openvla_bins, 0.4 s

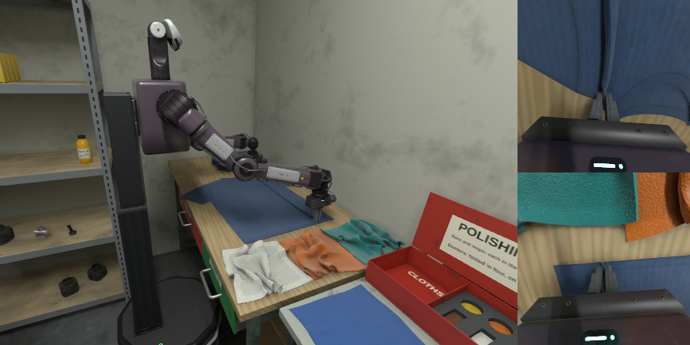R 261 213 1210, -2 94 34, -88 14 -45, 5. L -41 14 1730, -3 94 34, -88 14 -45, 5. Base. Camera 1441, 3 -94 -34

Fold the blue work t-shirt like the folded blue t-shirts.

128 128 127 127 127 129 0 128 128 128 128 128 128 0 128 128 128
